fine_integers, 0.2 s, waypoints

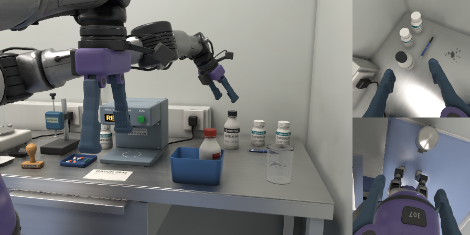R 370 70 232, 0 0 -100, 0 -100 0, 100. L 482 781 204, 43 42 -80, 70 -71 0, 70. Camera 573 -367 344, -22 96 -19, 97 23 -1
37003,6971,23169,-31397,11,-15,10000,48157,78060,20394,-25663,-10509,-8581,7021

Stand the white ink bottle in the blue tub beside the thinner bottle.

37004,6974,23168,-31407,11,-6,10000,48419,81071,18554,-24840,-11351,-8661,7021
